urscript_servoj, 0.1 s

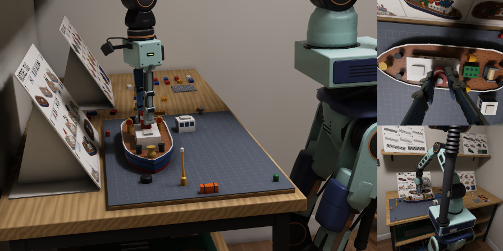R joints -4 42 14 95 -13 44 4, 545 125 927, 0 0 -100, 34 -94 0, 24. Torso joints 415. Base. Camera 646 1595 1321, -13 -95 -28, -99 15 -4
servoj([-0.0634, 0.7341, 0.2395, 1.6631, -0.2290, 0.7674, 0.0658])
rq_move(210)
set_torso([0.415])
set_base([0.000, 0.000, 0.0000])

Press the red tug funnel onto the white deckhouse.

servoj([-0.0631, 0.7326, 0.2402, 1.6605, -0.2279, 0.7730, 0.0648])
rq_move(255)
